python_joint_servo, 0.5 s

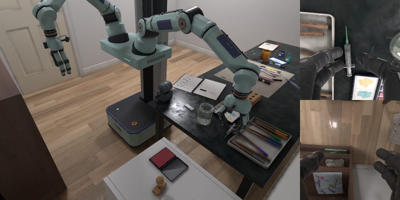R joints -38 58 -8 67 -33 80 -75, 622 119 957, 0 0 -100, 0 100 0, 107, tips 0 -66 177, 15 64 178, -15 64 178. L joints 75 47 -16 55 -8 70 -9, 148 927 787, 0 0 -100, 14 -99 0, 26, tips 0 25 176, 15 -24 178, -15 -24 178. Torso joints 483. Camera 883 1191 1443, -52 -61 -59, -76 65 -1
right.servo_j([-0.659, 1.005, -0.143, 1.163, -0.583, 1.391, -1.306])
right.gripper.move(0.107)
right.move_thumb(0.000, -0.066, 0.177)
right.move_index(0.015, 0.064, 0.178)
right.move_middle(-0.015, 0.064, 0.178)
left.servo_j([1.314, 0.826, -0.279, 0.952, -0.138, 1.216, -0.160])
left.gripper.move(0.026)
left.move_thumb(0.000, 0.025, 0.176)
left.move_index(0.015, -0.024, 0.178)
left.move_middle(-0.015, -0.024, 0.178)
torso.move(0.483)

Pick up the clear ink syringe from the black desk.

left.servo_j([1.319, 0.848, -0.276, 0.945, -0.130, 1.197, -0.155])
left.move_thumb(0.000, 0.024, 0.177)
left.move_index(0.015, -0.023, 0.178)
left.move_middle(-0.015, -0.023, 0.178)
